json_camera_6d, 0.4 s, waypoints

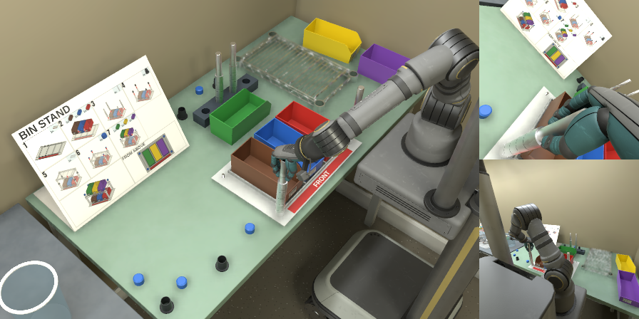R 107 37 1281, 0 67 74, -74 -50 45, 11, tips 13 24 104, 18 50 105, 3 47 105. Base. Camera 1146, 1 -67 -74
{"arm": {"position": [0.107, 0.037, 1.281], "rotation": [-0.674, 0.546, -0.498, -0.739, -0.497, 0.454], "gripper": 0.011, "thumb": [0.013, 0.024, 0.104], "index": [0.018, 0.050, 0.105], "middle": [0.003, 0.047, 0.105]}, "base": [0.000, 0.000, 0.000]}

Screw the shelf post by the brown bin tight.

{"arm": {"position": [0.108, 0.037, 1.280], "rotation": [-0.970, -0.189, 0.156, 0.245, -0.719, 0.651], "gripper": 0.000, "thumb": [0.015, 0.037, 0.101], "index": [0.017, 0.039, 0.102], "middle": [0.004, 0.043, 0.103]}, "base": [0.000, 0.000, 0.000]}
